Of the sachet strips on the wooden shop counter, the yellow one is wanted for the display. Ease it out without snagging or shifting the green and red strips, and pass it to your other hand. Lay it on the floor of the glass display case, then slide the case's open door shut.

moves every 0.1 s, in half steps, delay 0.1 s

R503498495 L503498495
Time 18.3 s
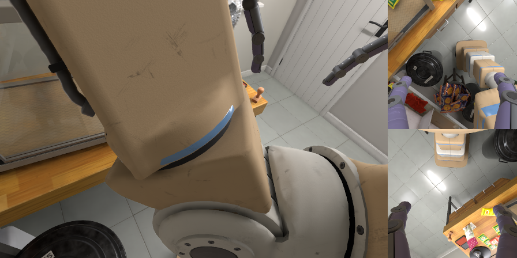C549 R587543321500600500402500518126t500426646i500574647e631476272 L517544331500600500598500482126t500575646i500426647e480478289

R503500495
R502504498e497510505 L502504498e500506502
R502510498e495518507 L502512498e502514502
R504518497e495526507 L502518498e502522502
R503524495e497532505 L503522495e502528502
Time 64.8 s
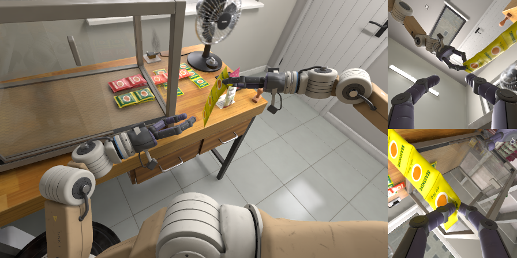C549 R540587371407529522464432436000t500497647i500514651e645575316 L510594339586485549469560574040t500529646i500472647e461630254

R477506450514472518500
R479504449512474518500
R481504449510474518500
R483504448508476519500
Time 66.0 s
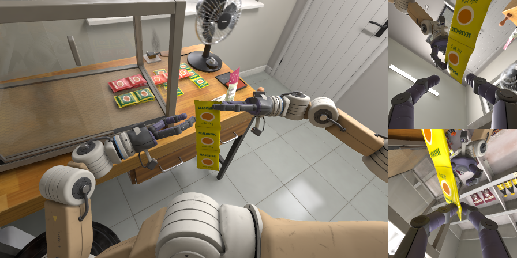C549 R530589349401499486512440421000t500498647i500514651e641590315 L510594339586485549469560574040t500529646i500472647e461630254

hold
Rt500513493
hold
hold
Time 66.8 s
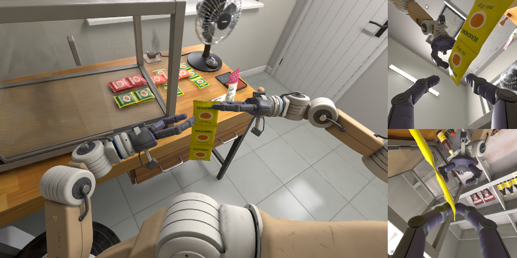C549 R530589349401499486512440421000t500494648i500510649e641591315 L510594339586484549469560574040t500529646i500472647e461630254

hold
hold
hold
hold
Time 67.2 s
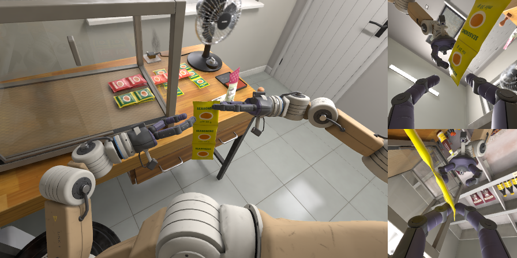C549 R530589349401499486512440421000t500494648i500511650e641591315 L510594339586484549469560574040t500529646i500472647e461630254

hold
hold
hold
hold
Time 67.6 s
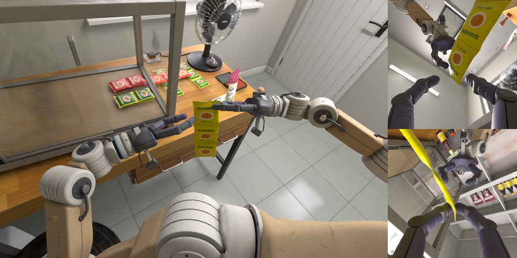C549 R530589349401499486512440421000t500494648i500511650e641591315 L510594339586484549469560574040t500529646i500472647e461630254

hold
hold
hold
hold
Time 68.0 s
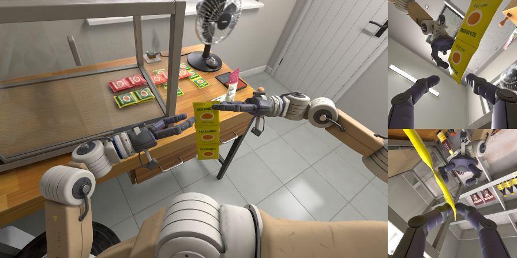C549 R530589349401499486512440421000t500495647i500511650e641591315 L510594339586484549469560574040t500529646i500472647e461630254

hold
hold
hold
hold
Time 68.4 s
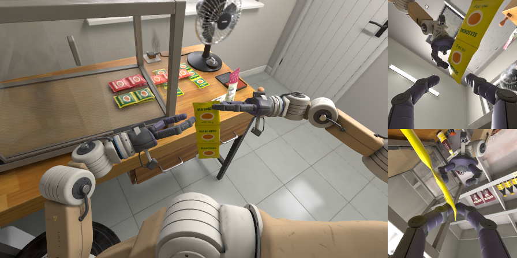C549 R530589349401499486512440421000t500495647i500512650e641591315 L510594339586485549469560574040t500529646i500472647e461630254

hold
hold
hold
hold
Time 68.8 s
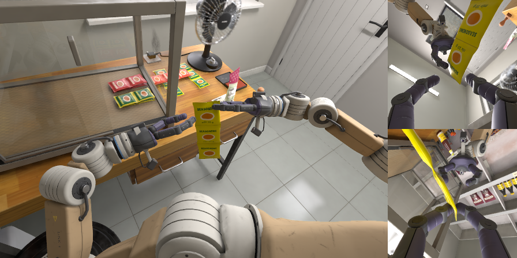C549 R530589349401499486512440421000t500495647i500512650e641591315 L510594339586484549469560574040t500529646i500472647e461630254

hold
hold
hold
hold
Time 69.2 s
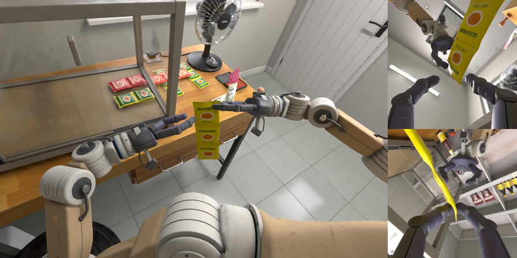C549 R530589349401499486512440421000t500496647i500512651e641591315 L510594339586484549469560574040t500529646i500472647e461630254

hold
hold
hold
hold
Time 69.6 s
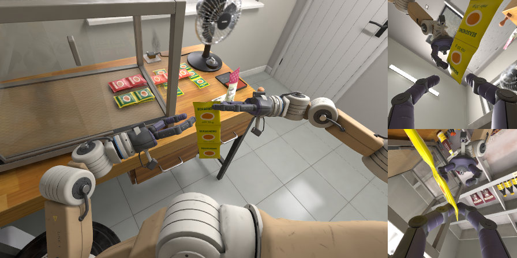C549 R530589349401499486512440421000t500497646i500513651e641591315 L510594339586484549469560574040t500529646i500472647e461630254

hold
hold
hold
hold
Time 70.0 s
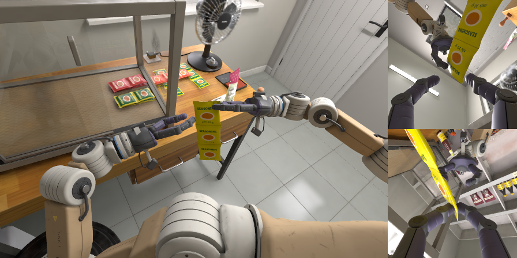C549 R530589349401499486512440421000t500497647i500513651e641591315 L510594339586484549469560574040t500529646i500472647e461630254

hold
hold
hold
Rt500512495
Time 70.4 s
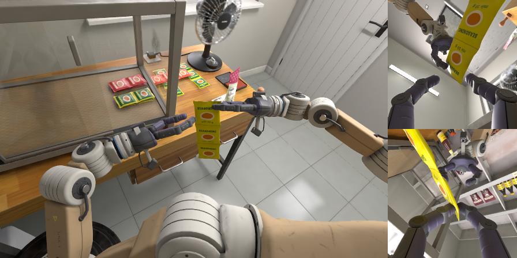C549 R530589349401499486512440421000t500498646i500513651e641591315 L510594339586484549469560574040t500529646i500472647e461630254

hold
hold
hold
hold
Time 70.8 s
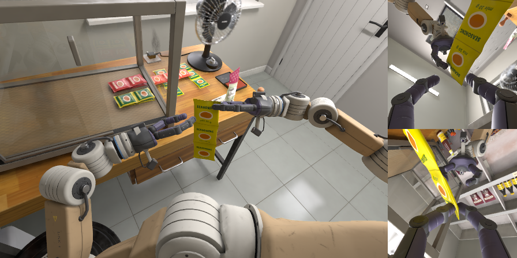C549 R530589349401499486512440421000t500497647i500513651e641591315 L510594339586484549469560574040t500529646i500472647e461630254

hold
hold
hold
Ri500477490
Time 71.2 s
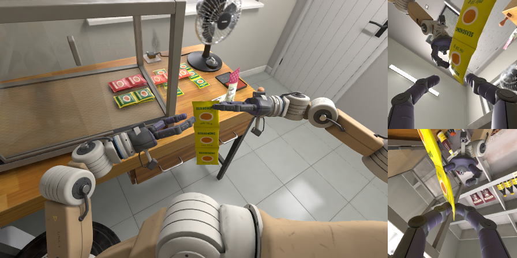C549 R530589349401499486512440421000t500492649i500509649e641591315 L510594339586484549469560574040t500529646i500472647e461630254

Rt500518491
hold
hold
hold
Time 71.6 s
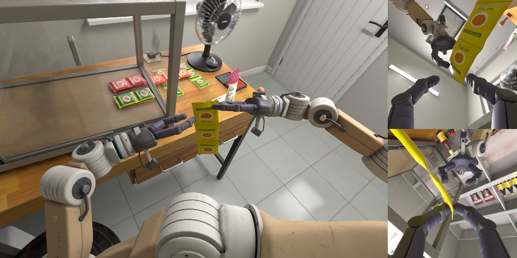C549 R530589349401499486512440421000t500491649i500508648e641591315 L510594339586484549469560574040t500529646i500472647e461630254

hold
hold
hold
hold
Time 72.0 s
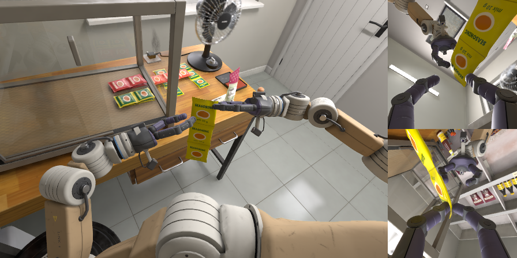C549 R530589349401499486512440421001t500490650i500507648e641591315 L510594339586484549469560574040t500529646i500472647e461630254

hold
hold
Ri500481491
hold
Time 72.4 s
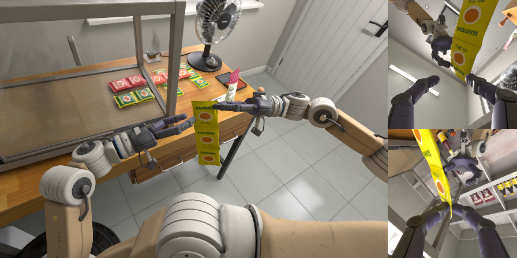C549 R530589349401499486512440421000t500489650i500506647e641591315 L510594339586484549469560574040t500529646i500472647e461630254

hold
hold
hold
Ri500485495
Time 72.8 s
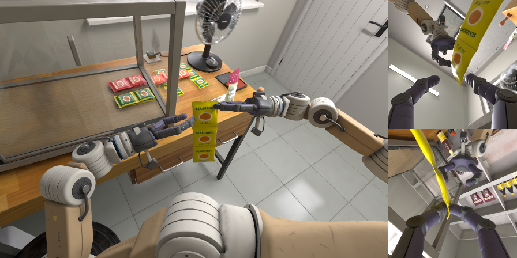C549 R530589349401499486512440421000t500487651i500503645e641591315 L510594339586484549469560574040t500529646i500472647e461630254

hold
hold
Ri500481491
hold
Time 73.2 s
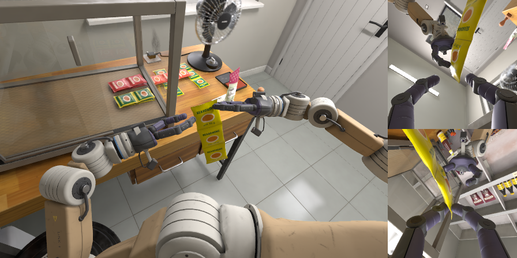C549 R530589349401499486512440421000t500489650i500506647e641591315 L510594339586484549469560574040t500529646i500472647e461630254

hold
hold
hold
hold
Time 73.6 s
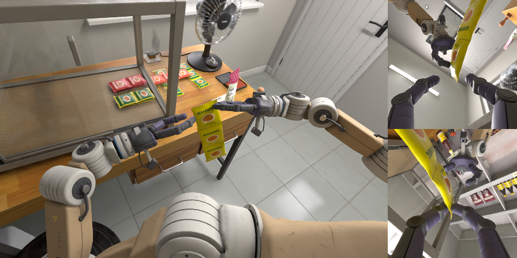C549 R530589349401499486512440421000t500488650i500505647e641591315 L510594339586484549469560574040t500529646i500472647e461630254

hold
hold
hold
hold
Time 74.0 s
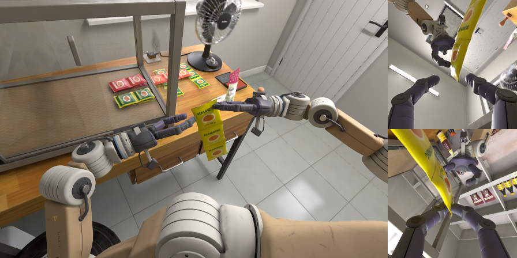C549 R530589349401499486512440421000t500488650i500505647e641591315 L510594339586484549469560574040t500529646i500472647e461630254

hold
hold
hold
hold
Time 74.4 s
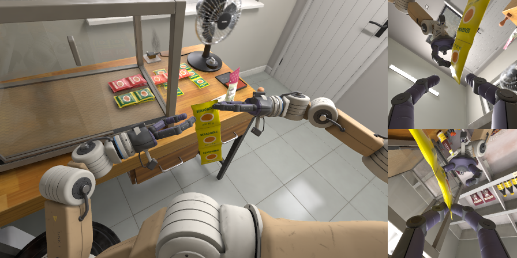C549 R530589349401499486512440421000t500488650i500505646e641591315 L510594339586484549469560574040t500529646i500472647e461630254

hold
hold
Ri500484494
hold
